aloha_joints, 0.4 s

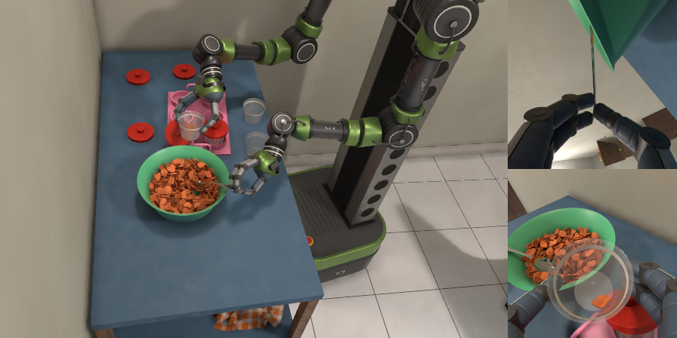R joints -7 11 94 63 -86 42, 623 5 925, 63 53 -56, 64 -77 0, 63, tips 0 -42 145, 12 40 147, -12 37 147. L joints -20 -9 101 -59 -76 35, 566 253 907, 89 45 2, -26 55 -79, 0, tips 0 9 144, 12 -5 146, -12 -5 146. Torso joints 618. Base. Camera 886 944 1839, -31 -59 -75, -93 35 11
[-0.343, -0.158, 1.764, -1.034, -1.334, 0.617, 0.00, 0.000, 0.009, 0.144, 0.012, -0.005, 0.146, -0.012, -0.005, 0.146, -0.117, 0.188, 1.643, 1.096, -1.506, 0.728, 0.50, 0.000, -0.042, 0.145, 0.012, 0.040, 0.147, -0.012, 0.037, 0.147, 0.618, 0.000, 0.000, 0.000]

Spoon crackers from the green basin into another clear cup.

[-0.387, -0.116, 1.704, -0.981, -1.321, 0.714, 0.00, 0.000, -0.016, 0.129, 0.012, 0.017, 0.133, -0.012, 0.018, 0.132, -0.117, 0.187, 1.645, 1.096, -1.507, 0.728, 0.38, 0.000, -0.033, 0.144, 0.012, 0.032, 0.145, -0.012, 0.029, 0.146, 0.618, 0.000, 0.000, 0.000]
